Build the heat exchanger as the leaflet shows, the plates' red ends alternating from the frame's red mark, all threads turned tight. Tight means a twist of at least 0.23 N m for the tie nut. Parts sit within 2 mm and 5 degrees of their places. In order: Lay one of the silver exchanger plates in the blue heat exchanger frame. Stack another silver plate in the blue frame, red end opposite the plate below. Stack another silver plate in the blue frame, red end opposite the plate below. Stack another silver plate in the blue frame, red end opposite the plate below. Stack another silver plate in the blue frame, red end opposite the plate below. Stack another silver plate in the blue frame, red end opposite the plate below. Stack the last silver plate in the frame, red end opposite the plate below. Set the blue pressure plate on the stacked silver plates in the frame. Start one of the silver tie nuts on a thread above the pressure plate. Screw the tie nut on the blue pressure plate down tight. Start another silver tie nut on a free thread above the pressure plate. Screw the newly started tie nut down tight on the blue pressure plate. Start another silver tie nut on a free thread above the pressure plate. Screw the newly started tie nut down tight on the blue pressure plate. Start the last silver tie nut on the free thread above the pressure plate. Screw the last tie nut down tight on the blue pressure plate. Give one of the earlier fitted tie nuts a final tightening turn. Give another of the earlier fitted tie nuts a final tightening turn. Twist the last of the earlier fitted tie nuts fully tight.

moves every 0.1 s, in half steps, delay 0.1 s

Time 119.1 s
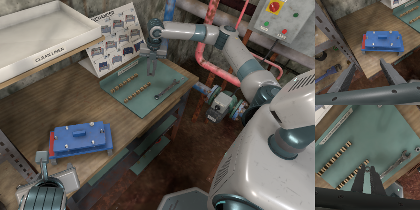C548 R509685465501600500600499506016e592626475 L440662321472577558590500544076e467633201

R403466363500436500500
R403476360498436501500e370488461
R403484360498434501500
R403488360498434501500
R402490361498434501500
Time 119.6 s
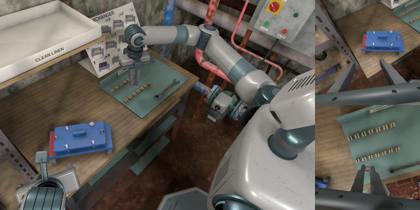C548 R488680436501600500586499551016e566624467 L440662321472577558590500544076e467634201

R402492361498434501500
R402492361500436503500e373492419
R403492360500436503500
R403494360501436502500
R403496360501434502500
